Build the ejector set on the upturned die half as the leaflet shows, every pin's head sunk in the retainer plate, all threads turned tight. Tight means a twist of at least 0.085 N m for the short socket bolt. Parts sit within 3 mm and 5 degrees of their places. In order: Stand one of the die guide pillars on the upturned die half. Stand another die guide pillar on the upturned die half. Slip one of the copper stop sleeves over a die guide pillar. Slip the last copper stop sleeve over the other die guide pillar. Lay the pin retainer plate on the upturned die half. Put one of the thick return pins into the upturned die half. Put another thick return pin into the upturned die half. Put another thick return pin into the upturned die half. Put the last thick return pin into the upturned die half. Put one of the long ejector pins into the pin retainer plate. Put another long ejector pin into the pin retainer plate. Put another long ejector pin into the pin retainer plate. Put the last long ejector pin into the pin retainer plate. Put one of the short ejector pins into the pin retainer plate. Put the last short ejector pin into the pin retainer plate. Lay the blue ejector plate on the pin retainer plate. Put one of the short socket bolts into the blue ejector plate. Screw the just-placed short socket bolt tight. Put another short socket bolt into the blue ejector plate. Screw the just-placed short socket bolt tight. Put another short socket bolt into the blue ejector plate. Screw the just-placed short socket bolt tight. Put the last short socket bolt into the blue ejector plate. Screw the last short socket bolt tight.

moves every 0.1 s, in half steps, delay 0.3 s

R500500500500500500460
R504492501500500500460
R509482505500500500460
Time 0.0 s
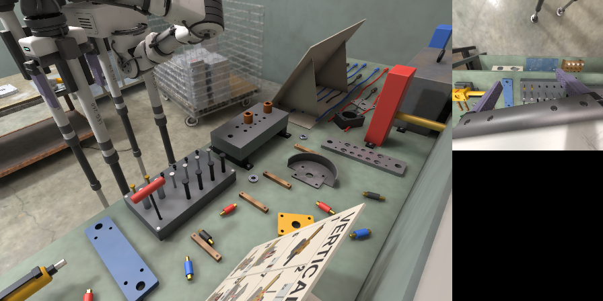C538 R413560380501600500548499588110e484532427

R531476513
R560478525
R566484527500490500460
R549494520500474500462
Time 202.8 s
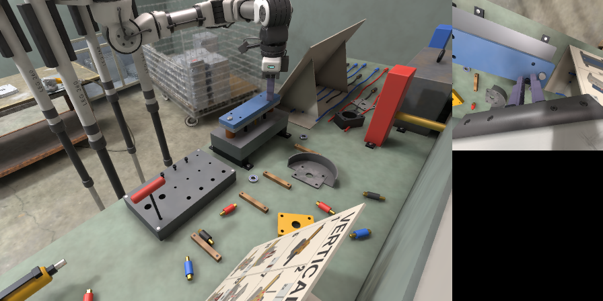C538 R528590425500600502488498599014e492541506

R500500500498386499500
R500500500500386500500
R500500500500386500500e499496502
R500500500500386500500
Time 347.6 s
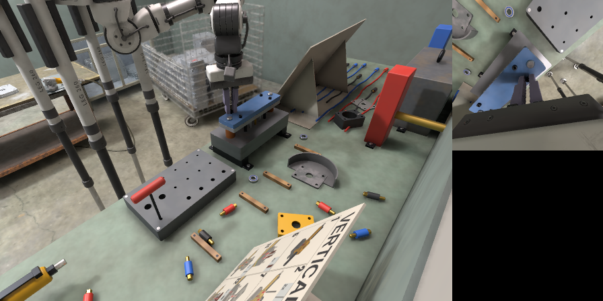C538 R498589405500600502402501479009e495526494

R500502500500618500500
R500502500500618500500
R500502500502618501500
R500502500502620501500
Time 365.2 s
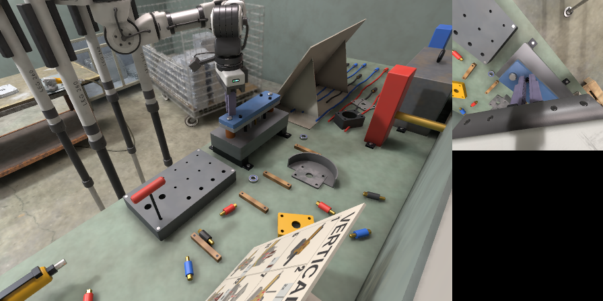C538 R498590405501600501493499600008e497541494

R502500501500614500500
R502500501500606500510
R502500501500560500506
R502500501500504500500e500504500
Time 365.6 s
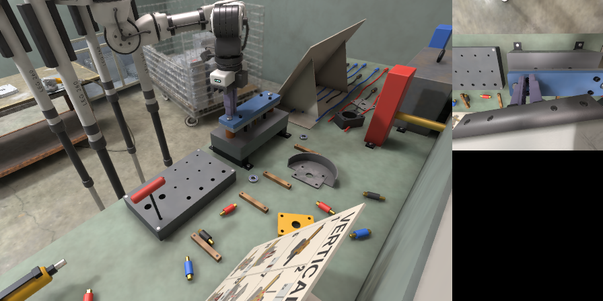C538 R498590405500600501574499568008e498544494

R502500501501446498500e501500496
R500500500500408500500
R498500499500390500500
R500500500500386500500
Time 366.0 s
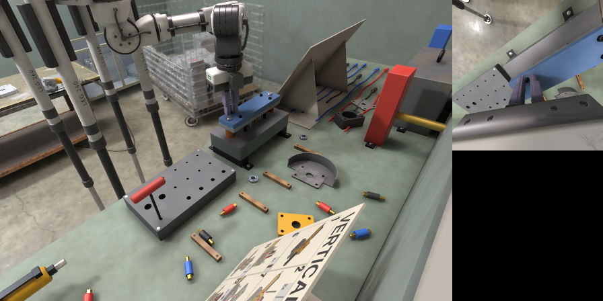C538 R499590405500600501581499558014e498545494

R500498500500386500500
R500500500498386499500
R500500500500386500500
R500500500500384500500
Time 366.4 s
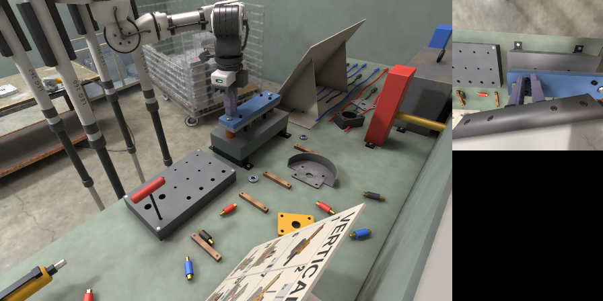C538 R498590405500600501516499599014e498542494

R498500499500384500500e499490502
R500500500498386499500
R500500500498386499500
R500500500500386500500
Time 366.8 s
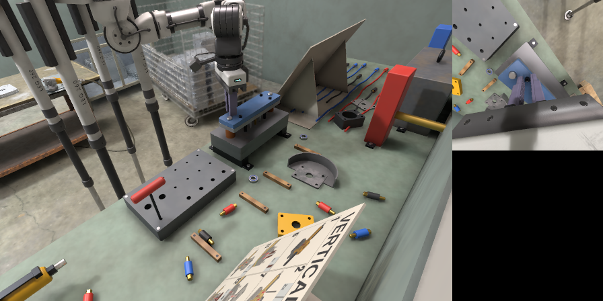C538 R498590405500600501440499580014e497539494

R498500499500386500500
R500500500500386500500
R500500500500386500500e497484500
R500500500500386500500
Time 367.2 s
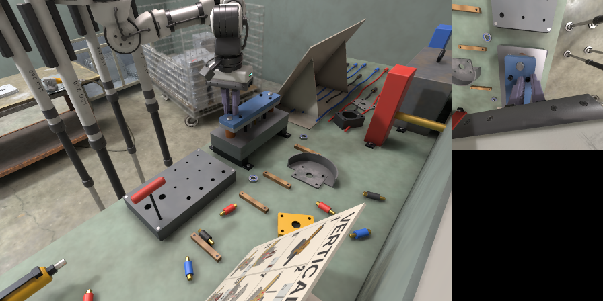C538 R498590405500600501403500522014e497535495

R500500500498386499500
R500500500498384499500
R500500500500384500500e496480499
R500500500500386500500
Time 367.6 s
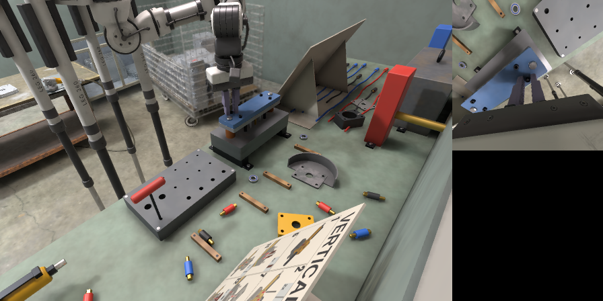C538 R498590405500600501416501446014e496531495

R500500500500386500500
R500498500500386500500
R500500500500386500500e494476498
R500500500500394500486
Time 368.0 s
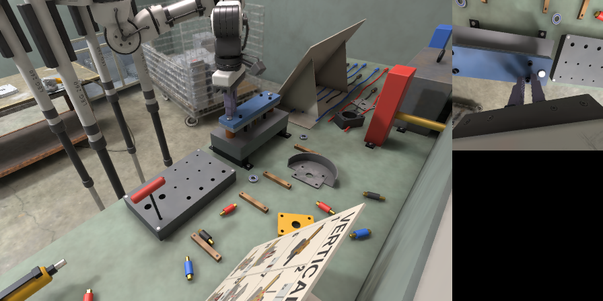C538 R498590405500600501491501400014e495527495

hold
R500500500500496500500
R500500500500554500500
R500500500500592500500
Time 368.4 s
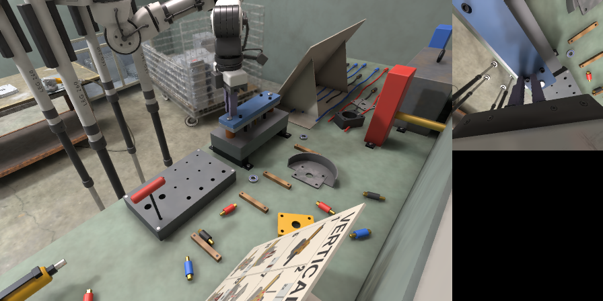C538 R498590405500600501555501416014e494522494

R500500500500610500500
R500500500500614500500
R500500500500614500500
R500500500500614500500
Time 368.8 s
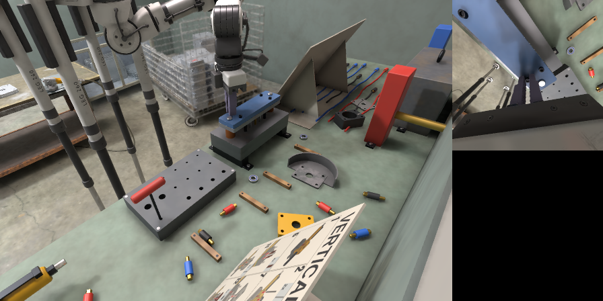C538 R498590405500600501515501401009e495526495

R500500500500614500500
R500500500500614500500
R500500500502614501500e507530498
R502500501502616501500
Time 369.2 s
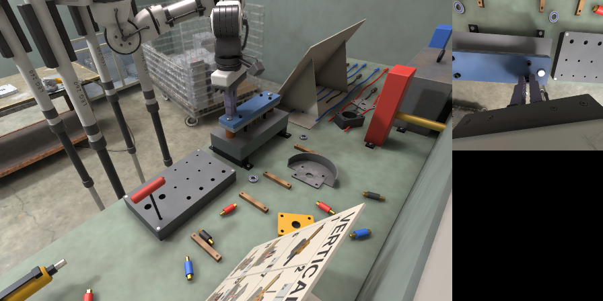C538 R498590405501600501439501421009e496530495

R502500501500616500500
R502500501500614500500
R502500501500614500500
R502500501500614500500
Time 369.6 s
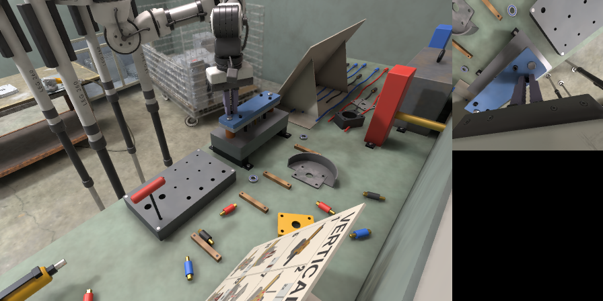C538 R498590405501600501400501499009e497536495

R502500501502614501500
R502500501502614501500
R502500501500614500500
R502500501500614500500
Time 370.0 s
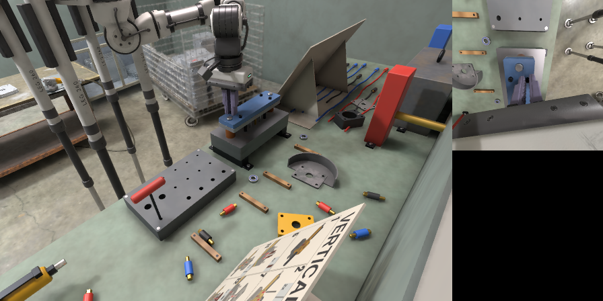C538 R498590405500600501430500571009e497539494

R502500501500614500500
R502500501500614500500
R502500501501614498500
R502500501501614498500
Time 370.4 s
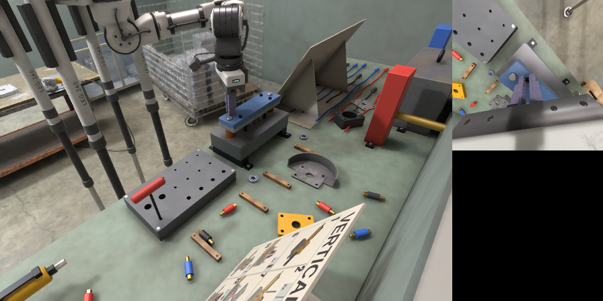C538 R498590405500600501492499600009e497542494

R502500501500616500500
R502500501500608500500
R502500501500570500500
hold
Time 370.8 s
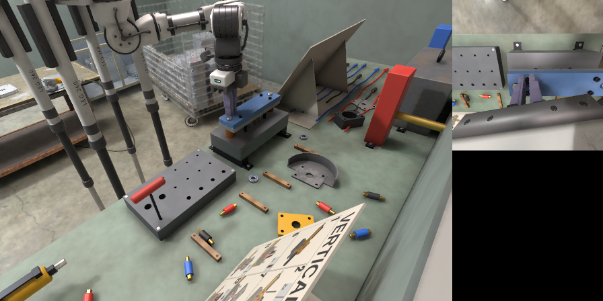C538 R498590405501600501566499575009e498544494

hold
hold
R502498501501490498510
R502498501500474500505e500502500
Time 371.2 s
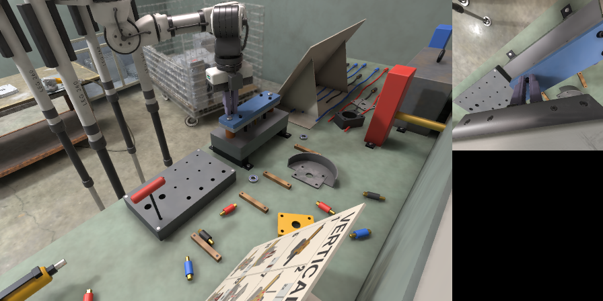C538 R498590405500600501591499541009e498545494

R502498501500440500500
R502500501500406500500
R500500500501388498500
R498500499500386500500e500490497
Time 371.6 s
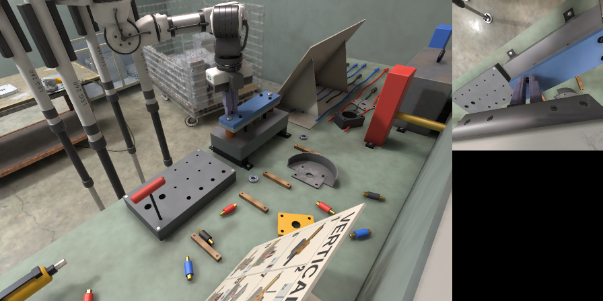C538 R498590405500600501581499558019e498545494

R498500499500386500500
R500500500498386499500
R500500500498386499500
R500500500500386500500
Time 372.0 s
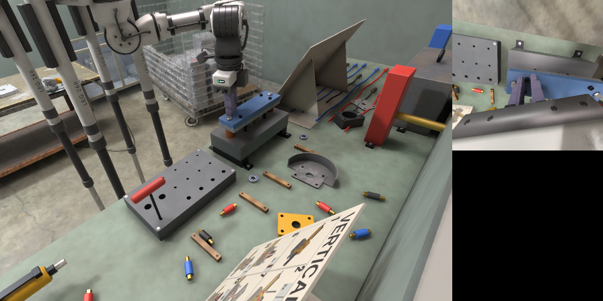C538 R498590405500600501516498599014e498542494

R500500500500386500500e499490504
R500500500500386500500
R500500500498384499500
R500500500498384499500
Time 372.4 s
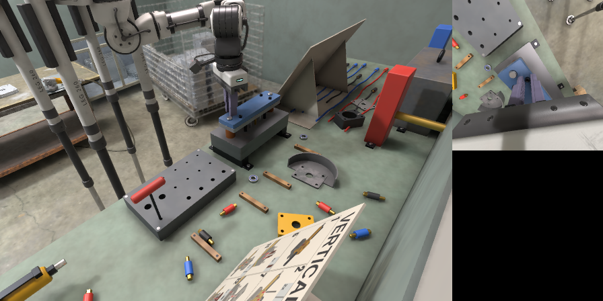C538 R498590405501600502433499574014e497539494

R500500500500386500500
R500500500500386500500
R500500500498386499500e497486500
R500500500498386499500
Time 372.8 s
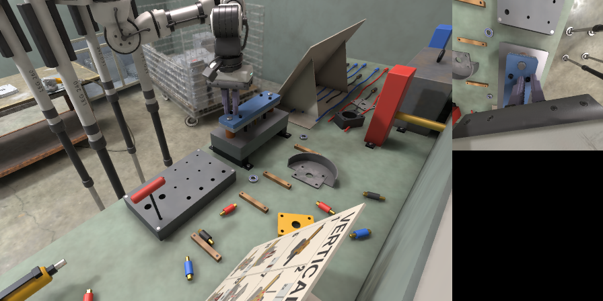C538 R498590405501600502401500512014e497536495

R500500500500386500500
R498500499500386500500
R498500499500386500500
R500500500498386499500
